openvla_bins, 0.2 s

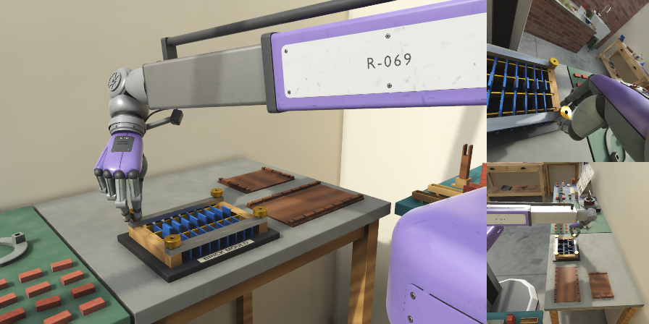R -191 85 736, 1 96 27, 2 27 -96, 17, tips 15 30 121, 24 62 123, 5 63 123, -8 29 65, -17 31 57. Base. Camera 337, -1 -96 -27

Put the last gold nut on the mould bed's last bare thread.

128 129 128 129 184 144 4 128 128 128 128 128 128 128 128 128 128 128 128 128 128 128 128 128 128
